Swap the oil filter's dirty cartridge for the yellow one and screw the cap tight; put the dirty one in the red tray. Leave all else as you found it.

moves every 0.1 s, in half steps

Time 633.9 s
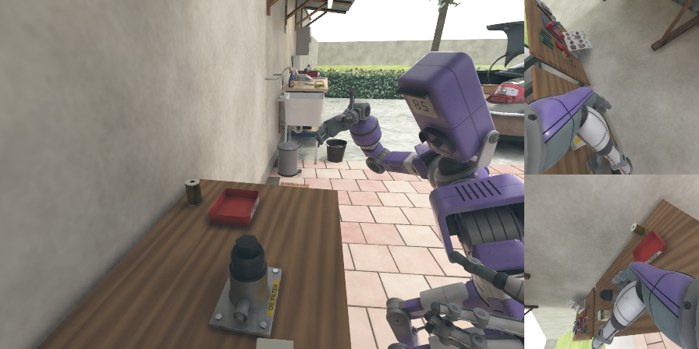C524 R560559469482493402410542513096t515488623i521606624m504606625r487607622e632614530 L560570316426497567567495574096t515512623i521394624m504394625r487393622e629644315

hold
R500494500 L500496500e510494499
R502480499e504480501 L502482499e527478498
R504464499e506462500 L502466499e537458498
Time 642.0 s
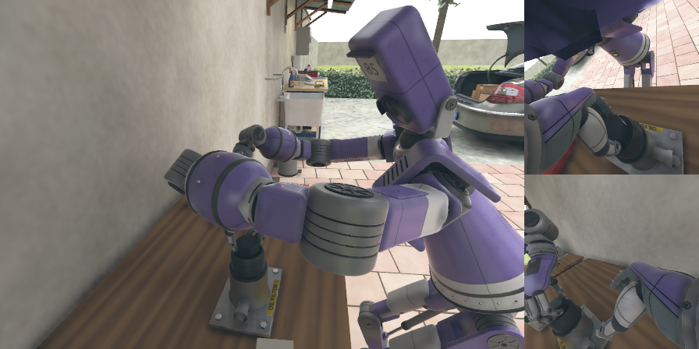C524 R477592417520565427403500474075t515502625i521592626m504592625r488593622e553589490 L489599374500600500418500443040t510480624i522426625m504425625r488432622e521548318

L498500499500426500500t509482497i499512498
L499500498500412500500t511481496i498514497m500506498
L499500498501402502500t516480496i497516497m500505499
L499500498501398502500t518479495i496516496
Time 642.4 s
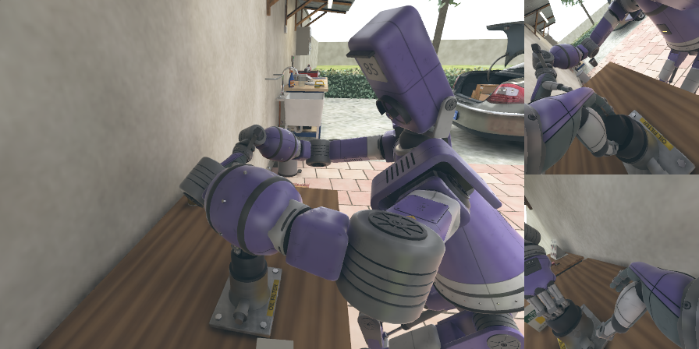C524 R477592417520565427403500474075t515502625i521592626m504592625r488593622e553589490 L488599374499600499467499406038t509480624i523425626m504427625r488432622e531552307

L499500498502392499500t518477495i496517496m500505499
L504500499502394499500t512476494i498518496
L506500500502396499500t508475494i499520496
L507500502502394499500t506474493i499520495
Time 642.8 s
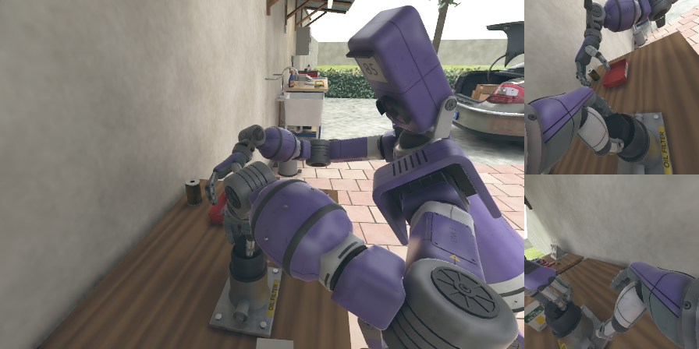C524 R476592416520565427403500474075t515502625i521592626m504592625r488593622e553589490 L488599373500600499541499409038t516480624i521424626m503429625r488432622e543562297

L506500505502398499500
L506500505501398502500
L504500505501396502500
L502500506502396501500t507476494i499519496e465456523
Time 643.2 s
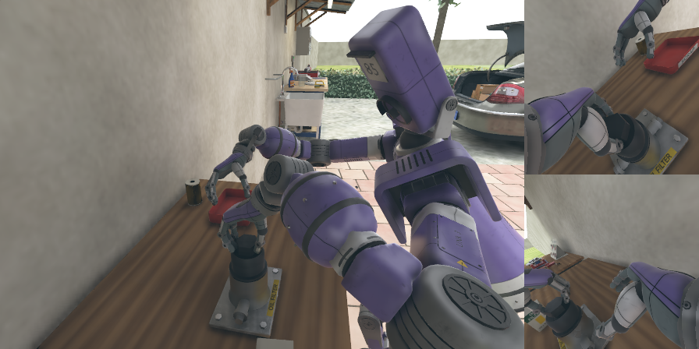C524 R477592416520565427403500474075t515502625i521592626m504592625r488593622e553589490 L489598373500600499592499460038t515480624i521425625m503429625r488432622e544564296

L500500506502396501500
L500500508501396502500i499518496
L498500507501396502500m501502499
L496500507501396502500
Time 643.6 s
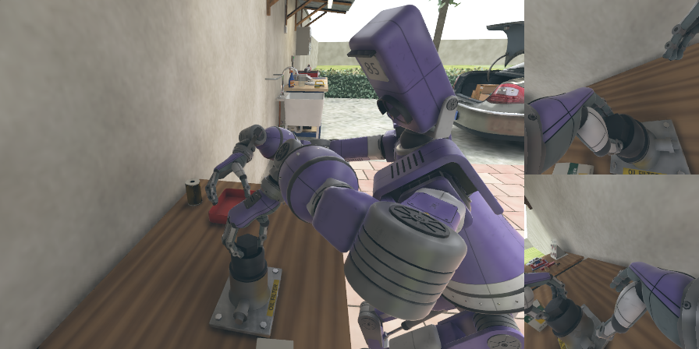C524 R477591416520565427403500474075t515502625i521592626m504592625r488593622e553589490 L489598373501600500594499533038t514480624i521425625m503429625r488432622e533549306

L496500507501396502500
L493500506499398502500e451424596
L493500506499414502500e472422589
L493500504499432502500e485438571
